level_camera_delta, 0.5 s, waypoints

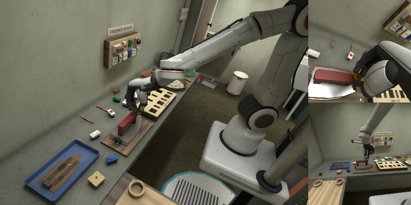R 2 504 668, -1 100 0, -65 -1 76, 18, tips 21 47 176, 34 87 178, 8 85 178, -14 61 79, -31 60 72. Camera 642, 10 56 82, 99 -17 0

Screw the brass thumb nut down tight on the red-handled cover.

R502498504500472498504t500498500i500502500m500503500r499500500l501500500
